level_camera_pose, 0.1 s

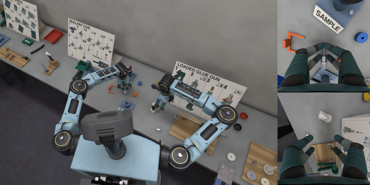R 103 1015 529, 0 100 0, 62 0 79, 52, tips 19 -34 131, 19 34 131, -19 34 131, -19 -34 131. L -153 1138 737, -1 100 8, 100 0 9, 0, tips 19 7 129, 19 -6 129, -19 -12 131, -19 14 131. Base. Camera 1180, -4 86 51, 100 5 0
R526754382500600500562500579052t500500500i500500500m500500500r500500500 L462785434499600508600500509000t500500500i500500500m500500500r500500500 B500500500

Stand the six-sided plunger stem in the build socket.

L462780434500598519600500496000t500497499i500504498m500511496r500490496
